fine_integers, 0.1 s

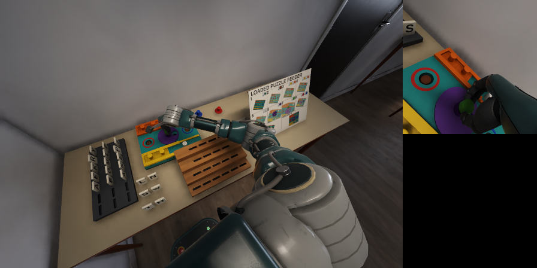R 592 -154 78, 0 0 -100, 100 2 0, 22, tips 16 30 124, 24 67 125, 6 67 125, -10 40 59, -21 40 54. Base. Head -34 54. Camera 114 -45 693, 48 -33 -82, -57 -82 0
59183,-15414,7838,-22028,-22379,-15,2197,1550,2984,12374,2399,6689,12532,617,6672,12540,-966,3980,5927,-2106,3957,5356,0,0,0,-6021,9505

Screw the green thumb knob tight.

59237,-15541,7890,-26881,-16406,100,709,1594,3678,12175,2309,6279,12428,611,6018,12336,-973,4038,5754,-2067,3966,5286,-3,-9,-5,-6004,9506
